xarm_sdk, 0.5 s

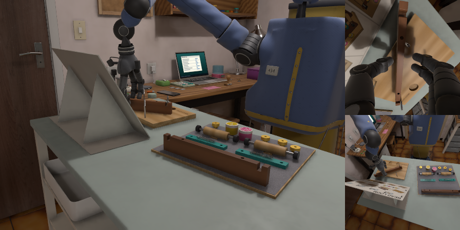R 721 -325 68, -12 -7 -99, -86 -49 14, 47, tips 0 -35 176, 15 34 178, -15 35 178. Base. Camera 1281 591 319, -62 -73 -29, -76 64 0
arm.set_servo_cartesian([720.8, -325.5, 67.5, 171.8, -0.2, -60.3])
arm.set_gripper_position(262)
arm.move_thumb(0.0, -35.0, 176.1)
arm.move_index(15.2, 34.3, 177.7)
arm.move_middle(-15.2, 34.7, 177.7)
base.move(0.0, 0.0, 0.0)

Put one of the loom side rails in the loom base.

arm.set_servo_cartesian([719.1, -313.2, 62.3, 179.1, -0.1, -60.7])
arm.set_gripper_position(188)
arm.move_thumb(0.0, -27.7, 176.8)
arm.move_index(15.2, 26.9, 178.4)
arm.move_middle(-15.2, 27.2, 178.4)
